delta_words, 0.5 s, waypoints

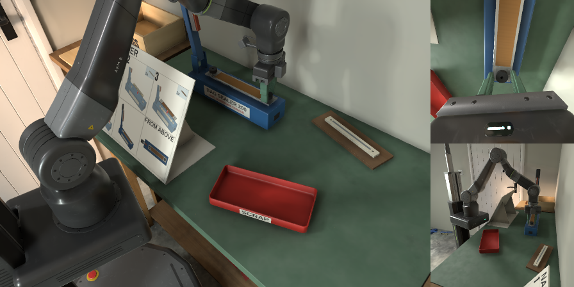R 111 636 830, 0 100 0, 54 0 84, 36. Base. Camera 736, -5 71 70, 100 7 0

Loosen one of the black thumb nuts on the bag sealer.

R right 1 cw 67 B500500500
